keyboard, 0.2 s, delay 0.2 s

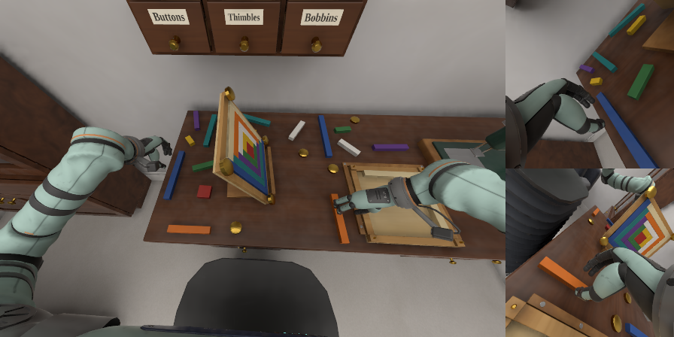R 250 448 126, -1 100 0, -99 -2 15, 32, tips 12 17 105, 20 61 105, 6 62 105. L -273 430 283, 0 100 0, -6 0 -100, 34, tips 13 -16 104, 18 -62 105, 4 -63 105. Base. Head 3 46. Camera 505, -1 87 50, 100 1 0

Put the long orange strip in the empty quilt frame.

R> a1 f5 q1 x1
